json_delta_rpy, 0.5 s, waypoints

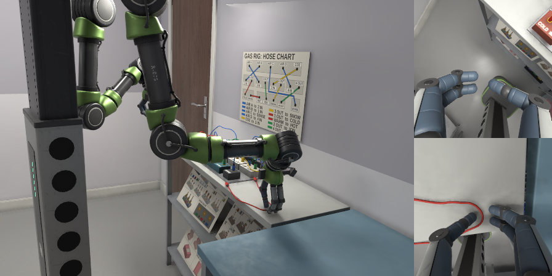R 460 -345 867, 2 0 -100, -26 -97 -1, 22, tips 0 -20 146, 12 19 147, -12 19 146. L 358 341 1058, 11 33 -94, 48 -84 -24, 16, tips 0 17 130, 12 -16 131, -12 -16 130. Base. Camera -279 -1016 1334, 56 79 -24, 82 -57 3

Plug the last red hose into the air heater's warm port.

{"right": {"position": {"x": 0.1, "y": 0.1, "z": -1.8}, "grip": 0.06, "thumb": {"thumb_x": 0.0, "thumb_y": 7.8, "thumb_z": 0.0}, "index": {"index_x": 0.0, "index_y": -8.1, "index_z": 0.1}, "middle": {"middle_x": 0.0, "middle_y": -7.9, "middle_z": 0.0}}, "left": {"position": {"x": 0.5, "y": -0.1, "z": 0.0}, "thumb": {"thumb_x": 0.0, "thumb_y": 0.5, "thumb_z": 0.2}, "index": {"index_x": 0.0, "index_y": 0.5, "index_z": 0.4}, "middle": {"middle_x": 0.0, "middle_y": 0.7, "middle_z": 0.4}}, "base": {"forward": 0.0, "left": -0.1, "turn_left": 0.0}}
